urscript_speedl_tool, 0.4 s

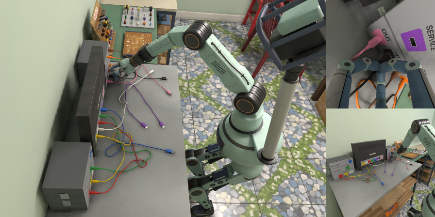R -175 1095 1249, -70 72 1, -36 -36 86, 1, tips 0 -9 133, 5 3 130, -8 5 133. Base. Camera 1123, 7 73 68, 100 -9 0

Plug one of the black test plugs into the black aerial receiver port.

speedl(in_tool([0.019, 0.009, 0.022, -0.12, 0.23, 0.00]), a=5)
rq_move(253)
set_thumb([0.000, 0.012, -0.010])
set_index([-0.014, -0.008, -0.013])
set_middle([0.016, -0.009, -0.018])
set_base([0.000, 0.000, 0.000])
